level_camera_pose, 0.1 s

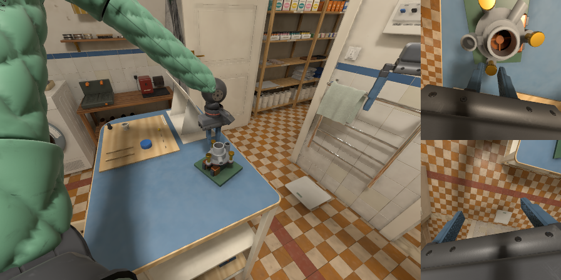R 404 156 312, 0 100 0, -77 0 64, 110. L 10 407 561, -1 100 0, -89 0 -46, 28. Base. Head 26 36. Camera 1371, 0 59 81, 100 0 0
R601539328500600500423500564110 L503602390499600500411500454028 B500500500 E500500

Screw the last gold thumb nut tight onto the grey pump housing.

L503602390499600500441500419028
